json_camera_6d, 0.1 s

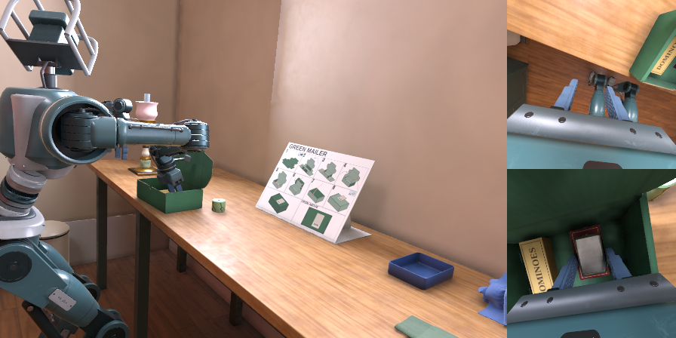R -295 107 1477, 21 88 42, 65 19 -74, 54. L -559 -55 1608, -8 99 13, 69 15 -70, 50. Base. Camera 1226, 8 -98 -19
{"right": {"position": [-0.295, 0.107, 1.477], "rotation": [0.729, -0.429, 0.533, 0.650, 0.193, -0.735], "gripper": 0.054}, "left": {"position": [-0.559, -0.055, 1.608], "rotation": [0.716, -0.035, 0.697, 0.694, 0.148, -0.705], "gripper": 0.050}, "base": [0.000, 0.000, 0.000]}

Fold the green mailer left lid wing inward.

{"right": {"position": [-0.294, 0.093, 1.474], "rotation": [0.730, -0.429, 0.533, 0.650, 0.194, -0.735], "gripper": 0.054}, "left": {"position": [-0.544, -0.058, 1.616], "rotation": [0.572, 0.033, 0.820, 0.819, 0.033, -0.573], "gripper": 0.060}, "base": [0.000, 0.000, 0.000]}
